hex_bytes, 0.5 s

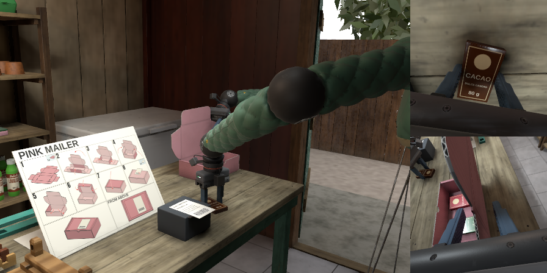R 24 368 1683, -47 57 -67, -81 4 59, 47. L 34 524 1204, 0 100 0, 79 0 62, 55. Base. Camera 538, 0 23 97, 100 -2 0

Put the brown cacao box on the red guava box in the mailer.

8008008008008008009237FE7FB69980080080093D800800800
